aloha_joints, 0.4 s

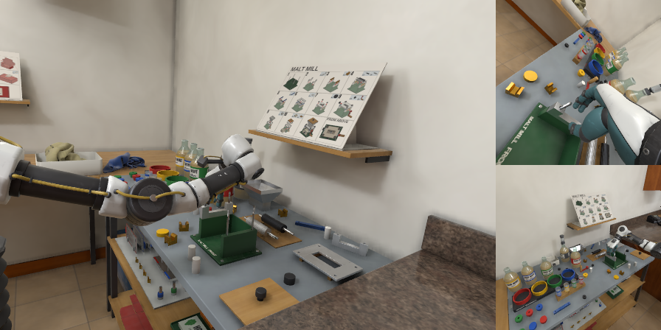R joints 57 52 45 -113 94 104, 544 -514 128, 8 -5 -100, 70 71 2, 28, tips 15 25 124, 24 69 126, 6 68 125, -10 41 59, -22 40 53. Torso joints 278. Base. Camera -389 -769 471, 96 16 -22, 18 -98 8
[1.003, 0.914, 0.778, -1.965, 1.638, 1.809, 0.29, 0.015, 0.025, 0.124, 0.024, 0.069, 0.126, 0.006, 0.068, 0.125, -0.010, 0.041, 0.059, -0.022, 0.040, 0.053, 0.278, 0.000, 0.000, 0.000]

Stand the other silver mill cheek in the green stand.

[1.145, 0.929, 0.783, -2.063, 1.799, 2.129, 0.33, 0.015, 0.024, 0.124, 0.024, 0.070, 0.126, 0.007, 0.070, 0.125, -0.010, 0.041, 0.065, -0.022, 0.039, 0.058, 0.278, 0.000, 0.000, 0.000]
